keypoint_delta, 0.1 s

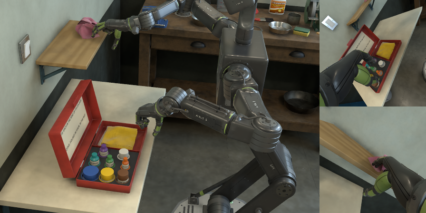R -213 828 1855, -50 86 8, -85 -51 12, 89, tips 15 -5 124, 23 99 125, 6 100 125, -10 40 66, -21 39 60. L 6 911 1295, -7 100 6, 71 10 -70, 39, tips 15 -20 125, 23 -74 125, 6 -74 125, -10 -40 66, -22 -40 59. Base. Camera 1965, 3 53 85, 100 -5 0

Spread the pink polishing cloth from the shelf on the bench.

R508501499497498500504503498t500500500i500497500m500497499r500500500l501500500 L500500500503500497497500503t500500500i500501500m500500500r500500500l500500499 B500500500
